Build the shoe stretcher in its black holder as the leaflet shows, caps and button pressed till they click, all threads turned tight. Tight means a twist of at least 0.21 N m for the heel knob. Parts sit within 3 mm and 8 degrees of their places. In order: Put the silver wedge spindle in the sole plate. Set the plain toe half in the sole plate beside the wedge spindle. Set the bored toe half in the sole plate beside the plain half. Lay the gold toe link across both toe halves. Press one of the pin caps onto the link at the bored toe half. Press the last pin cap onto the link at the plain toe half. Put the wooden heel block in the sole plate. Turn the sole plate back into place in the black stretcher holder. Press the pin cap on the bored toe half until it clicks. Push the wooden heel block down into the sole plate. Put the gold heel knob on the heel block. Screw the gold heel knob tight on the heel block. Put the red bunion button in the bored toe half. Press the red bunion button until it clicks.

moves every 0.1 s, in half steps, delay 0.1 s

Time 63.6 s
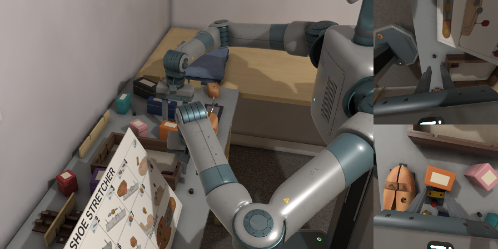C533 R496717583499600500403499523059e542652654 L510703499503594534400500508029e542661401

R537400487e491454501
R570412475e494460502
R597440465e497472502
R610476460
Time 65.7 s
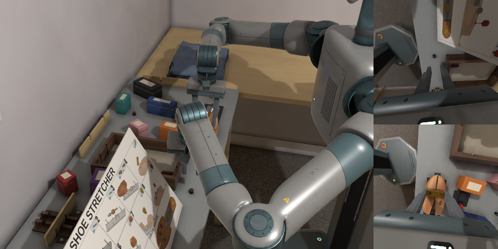C533 R523710573500600500403500523059e543651655 L510703499503594534400500508029e542661401

R502510499
R503510498 L503498501
R504510499
R503510501
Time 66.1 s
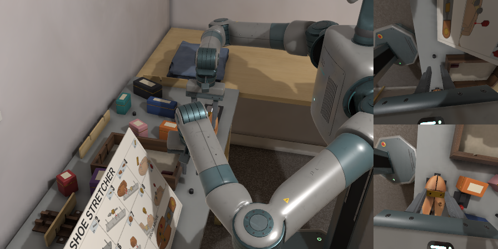C533 R522712573500600500403500523059e542652654 L510703499503594534400500508029e542661401

R503510501
R500512500
R500512500
R500510500
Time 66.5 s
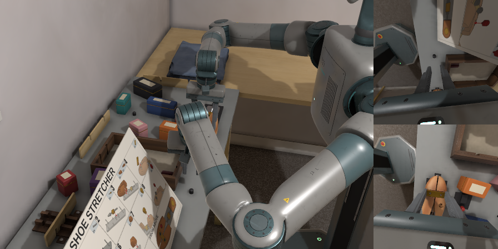C533 R522714573500600500403500523059e543654655 L510703499503594534400500508029e542661401

R502508499
hold
hold
R502498499
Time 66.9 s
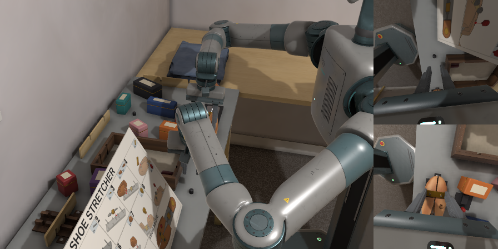C533 R522715573500600500403500523059e543654655 L510703499503594534400500508029e542661401

hold
hold
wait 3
R502498499500500500510
R502498499500500500507
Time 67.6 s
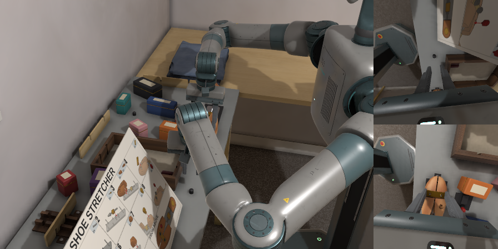C533 R522715573500600500403500523059e543654654 L510703499503594534400500508029e542661401

hold
hold
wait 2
R503482501 L504522499
R503464501 L504544499
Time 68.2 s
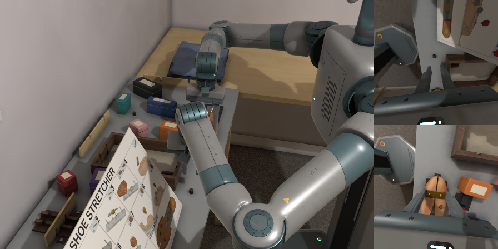C533 R522715573500600500403500523066e543654654 L510703499503594534400500508029e542661401

R500446500 L504564499
R502442499 L504566499
R502440499 L502562499
R503442501 L502552499
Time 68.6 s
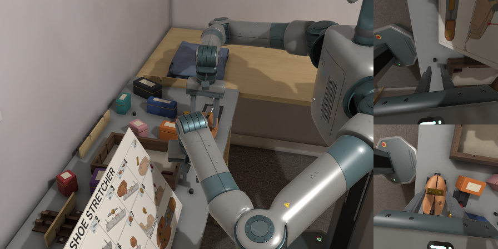C533 R522708573500600500403500523066e542651654 L510712499503594534400500508029e544666401

R503450501 L502540499
R502458499 L503528501
R502474499 L503516501
hold
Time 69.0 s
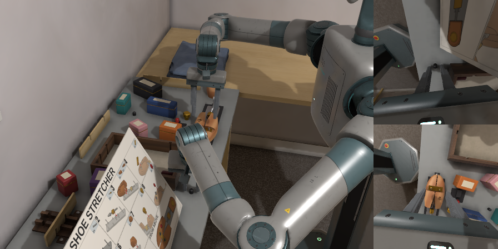C533 R522699573500600500403500523066e541646654 L510720499503594534400500508029e546670401

R503496501
hold
hold
L502498499500500500471
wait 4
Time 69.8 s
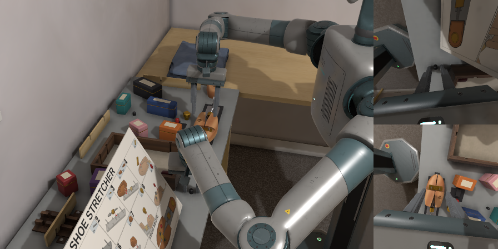C533 R522698573500600500403500523066e540645654 L510721499503594534400500508029e546670401

hold
hold
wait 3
R479494512499504503493 L502470499
R453488527500510507483 L501438502
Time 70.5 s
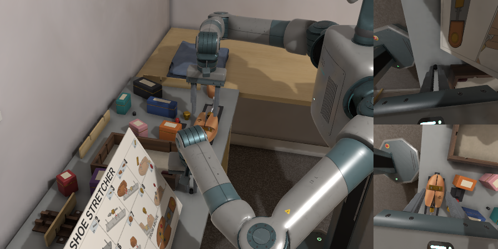C533 R522698573500600500403500523066e540645654 L510721499503594534400500508012e546670401

R424482541499526513500 L501402509
R410482548499542520492 L504384524
R405482551497554524500 L508386555496504505500e441438549
R406484550494560528492 L509402585491508511500
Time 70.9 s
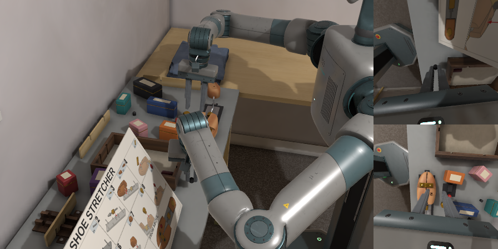C533 R511696579495600500406495535041e543644657 L510708501502594534400500508012e542664402

R409486551492564524500 L510430613486514519500
R409488551491566523495 L512454629485518524500
R409492551488566518500e510502508 L511472639488522525500
R408494549487566516500e506502506 L513482643492524520500
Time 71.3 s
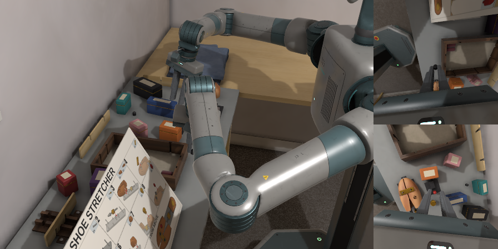C533 R495693587481598501427485567028e546644661 L511694518496596528402491515012e529654420

R408498549486566512500e500504500 L517492645498526508500
R408502549487566509500 L521502647505528497500
R410506548486566507500 L524510645509530484500
R411512547483566507500 L525518642511530476500
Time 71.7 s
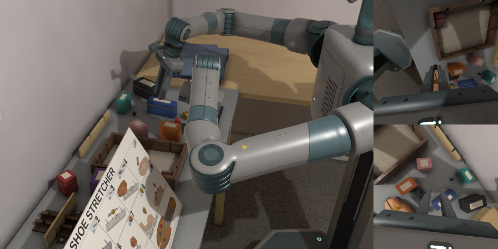C533 R479693597475597502460488591028e547644661 L514692543493597525406486530012e520652445

R413516546484562508500 L526528634509526474500
R416520546484554508500 L523536622507522478500
R426526540490538507500 L518548592504514485500
R437530532493524504500 L512554562
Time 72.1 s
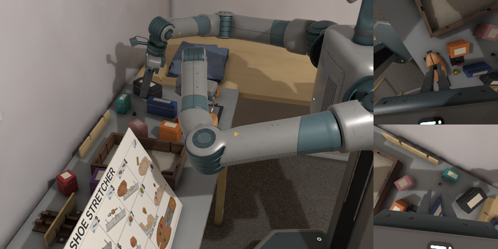C533 R463696605472596502497497600028e545646658 L518697567512595529411497545012e519656466

R457530519 L507552532
R477528508499504503500 L504540514e507520510
R491518501 L501522502
L502510499502500499500
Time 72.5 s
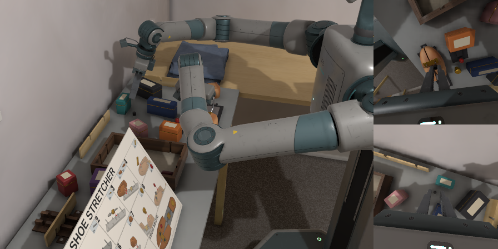C533 R454702610471596502508500600028e543649656 L519706576516594529412500548012e521661474

hold
R502496499
hold
hold
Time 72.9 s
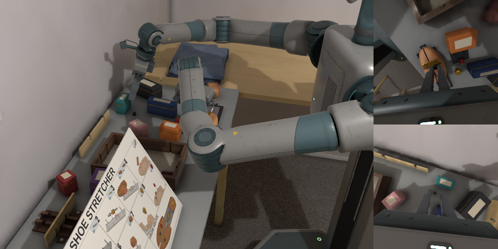C533 R454703610471596502508500600028e543650656 L519707576517594530412500548012e521662473

hold
hold
R502496496 L502496496
hold
hold
hold
R503496498
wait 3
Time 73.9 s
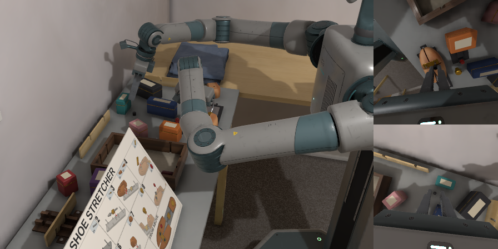C533 R454703610471596502508500600028e543650656 L519707576517594530412500548012e521662473

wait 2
L503500498
L503504501
L503508501
L502510499
L502510499
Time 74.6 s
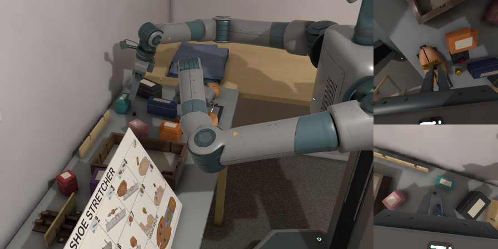C533 R454703610471596502508500600028e543650656 L519708576517594530412500548012e521662473

L503510498
L503510498
L503510498
L502510499
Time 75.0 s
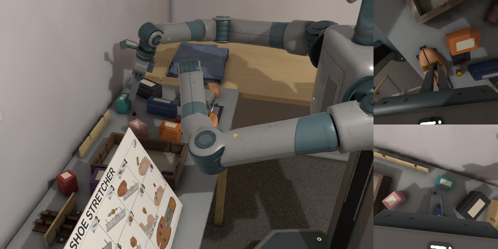C533 R454703610471596502508500600028e543650656 L519711576516594530412500548012e522664473

L502512499
L502510499
hold
L502498499
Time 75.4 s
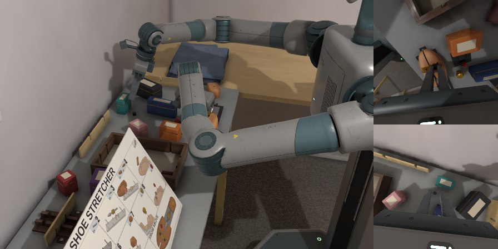C533 R454703610471596502508500600028e543650656 L519712576516594530412500548012e522664473

hold
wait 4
L503502501
L503506501
L503510501
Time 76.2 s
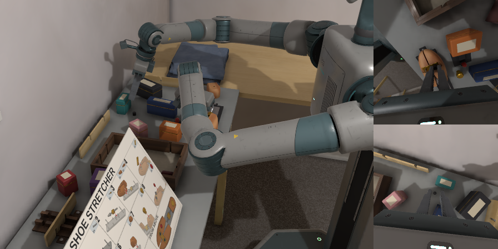C533 R454703610471596502508500600028e543650656 L519712576516594530412500548012e522664473

L502514499
L502516499
L502518499
hold
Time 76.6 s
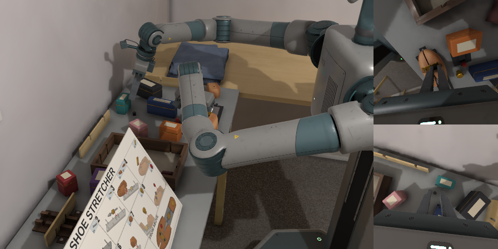C533 R454703610471596502508500600028e543650656 L519712576516594531412500548012e522665473

hold
hold
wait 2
L503506501
L503498501
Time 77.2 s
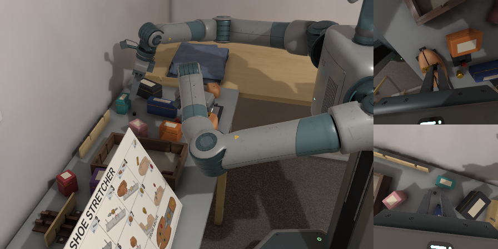C533 R454703610471596502508500600028e543650656 L519712576517594530412500548012e522665473

L503496501
hold
hold
hold
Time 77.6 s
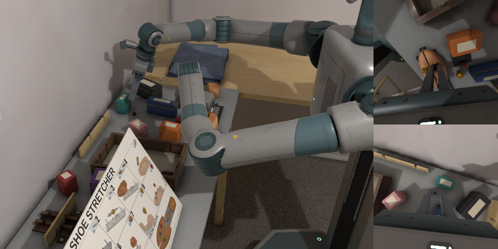C533 R454703610471596502508500600028e543650656 L519712576516594530412500548012e522665473

hold
hold
L503496498500500500510
L503498498500500500507
hold
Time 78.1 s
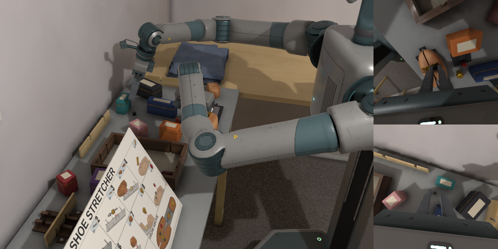C533 R454703610471596502508500600028e543650656 L519712576516594530412500548022e522665473

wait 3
L502498499
hold
hold
R502520499 L502480499
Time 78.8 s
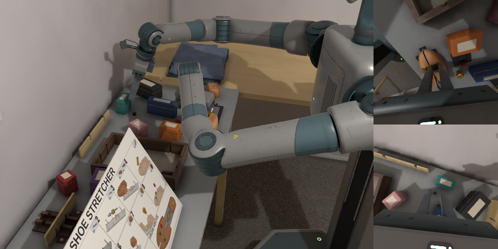C533 R454703610471596502508500600028e543650656 L519712576516594530412500548019e522665473

R502544499 L502462499
R503564498 L502446499
R502568499 L503444498
R502562499 L502442496
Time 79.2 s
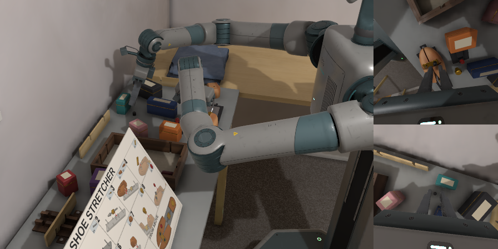C533 R454712610471596502508500600028e544654656 L519705576516594530412500548019e521661474

R503552498 L503442498
R503538498 L503448498
R503528498 L503458498
R502516499 L502474499
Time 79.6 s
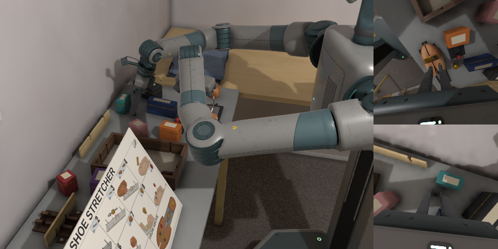C533 R454720610471596502508500600028e545658655 L519696576516594530412500548019e520656474

L502486499
hold
hold
hold
R503496498500500500472
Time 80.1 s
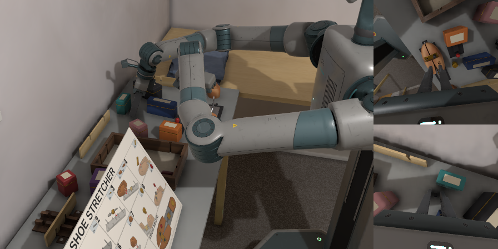C533 R454722610471596502508500600028e545658655 L519695576516594530412500548019e520655475

hold
hold
hold
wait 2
R502470499 L502492470499500503505
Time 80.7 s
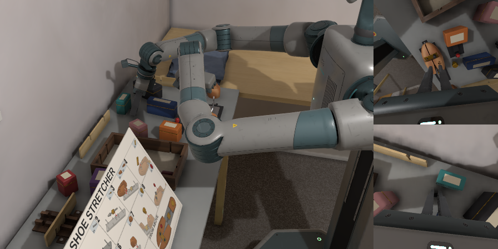C533 R454721610471596502508500600012e545658655 L519695576516594530412500548019e520655475

R502442499 L500484438499500506512
R507406496 L497476398496500515500e492480412
R518388488500498500500 L495472374492500524508
R544386476502488499500 L492470359490500535500
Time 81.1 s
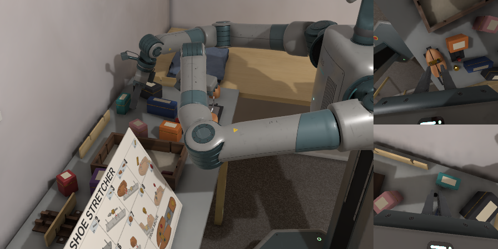C533 R454711610471596502508500600012e544655656 L518692565511595529412496548039e519654467

R571398462505474497500 L491470352486500543508
R587428454508456494500 L490470348484500544500
R592454454511444495500 L492470347483500543508
R590474452511436495500 L491472345484500534500
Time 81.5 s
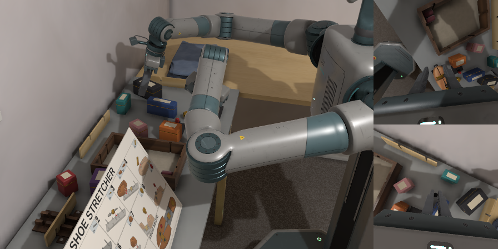C533 R465695604471596501491497600012e546647659 L517687540487597521415478549055e519647447

R589482453514432496500 L493474346484502527505
R589488453515432497500 L495476345485502517500e541468370
R589492453515432497500e512488514 L500478344485504510500e552468372
R592496454512432497500 L500480344485504503500
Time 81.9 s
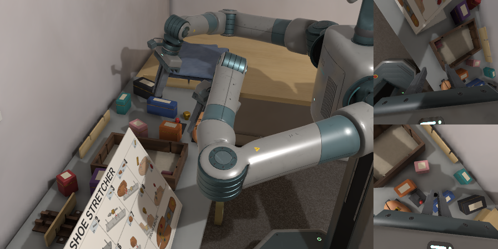C533 R482692595473596497449488585012e550645664 L515683510471595513421469552060e526639420

R590496452509432496500 L503482346485504496500
R590502452506432494500 L503484346484504494500
R589506453503432491500 L502486345482502495500
R589510453497432488500 L502488345483502499500
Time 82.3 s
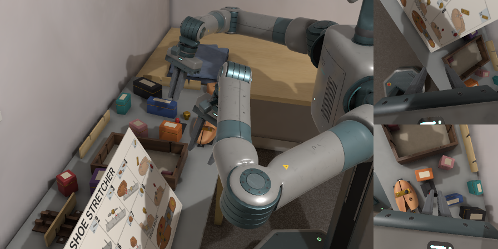C533 R495692588476597493422486561012e552644665 L515680487473596506421474556060e535637403

R590512452494432487500 L501490346482502502500
R590514452488432486500 L502492352483502504500
R589516453485434488500 L503492364486502504500
R589524453483442489500 L502494384489502505500
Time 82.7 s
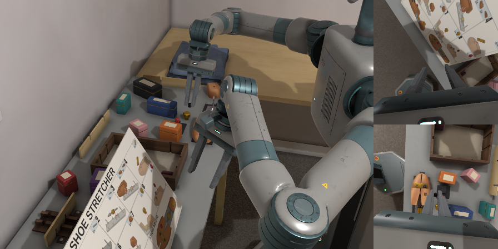C533 R511694580489598482403494525012e554645667 L515679460472596498423479560060e552635384

R587534454484452491500 L501494403
R573546461488468493500 L500496428
R553552472492484496500e510528501 L500498450
R531550484496494498500e509522503 L501500473
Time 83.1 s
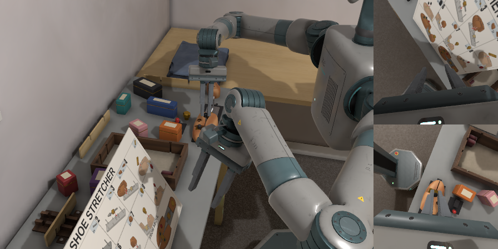C533 R524701572500596472400499499012e557649668 L515678444471595495423480561060e567634373

R516538494 Le510494493
R506522498
R503508501
R503502501
